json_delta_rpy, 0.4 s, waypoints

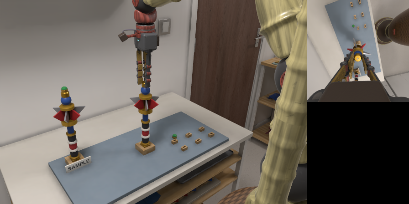R 594 32 1110, 0 0 -100, -98 18 0, 26. Base. Camera -172 520 1471, 74 -51 -44, -56 -83 1

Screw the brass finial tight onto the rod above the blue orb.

{"arm": {"position": {"x": 0.6, "y": 0.3, "z": 0.4}, "rotation": {"roll": -0.1, "pitch": 0.1, "yaw": -53.8}, "grip": 0.00}, "base": {"forward": -0.1, "left": 0.1, "turn_left": 0.0}}
